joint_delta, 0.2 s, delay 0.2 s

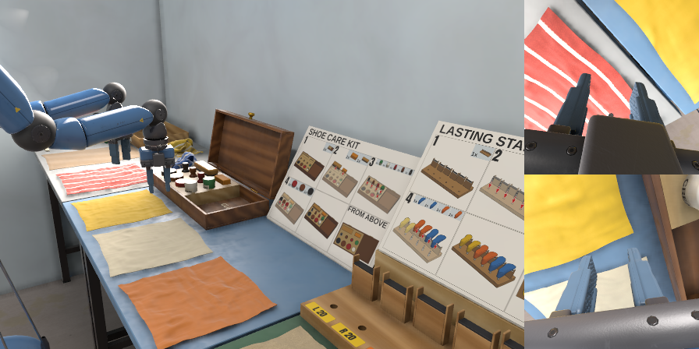R joints -10 25 72 0 -97 114, 579 -131 91, 0 0 -100, 97 -25 0, 37. L joints -5 21 82 0 -103 -51, 560 173 111, 0 0 -100, -83 -56 0, 47. Torso joints 722. Base. Camera 134 -1361 548, 52 79 -31, 83 -55 0

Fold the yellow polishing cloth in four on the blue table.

R490513453499534449500 L451536402499560387493 B500500500
